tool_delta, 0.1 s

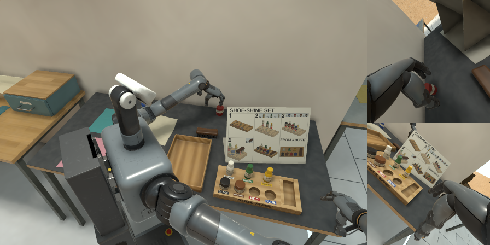R 511 819 411, 2 98 17, 7 -17 98, 96, tips 17 -13 122, 29 106 123, 6 107 125, -18 107 121. L 155 843 1134, -1 99 13, -100 0 -7, 67, tips 17 -5 124, 27 -88 125, 6 -89 124, -13 -40 67. Base. Camera 994, -2 66 75, 100 3 0

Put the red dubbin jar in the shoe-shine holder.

R500500500t500500500r500500500 L469478508501497504499t500500500i500501500m500500500r500500500 B500500500
